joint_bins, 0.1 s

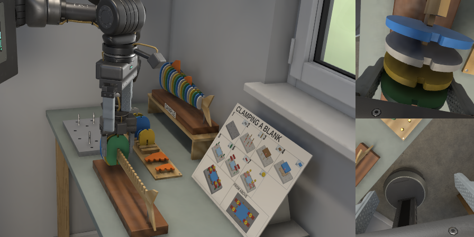R joints 129 21 -128 85 -72 38 147, 581 -252 442, 0 0 -100, 0 -100 0, 110. L joints 88 33 -120 114 -62 -14 111, 432 244 113, 0 0 -100, 83 55 0, 77. Torso joints 833. Base. Camera 870 -1209 835, -16 92 -37, 98 19 7

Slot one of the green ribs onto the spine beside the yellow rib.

128 128 128 128 128 128 128 255 127 128 128 127 129 128 127 164 128 128 128 128
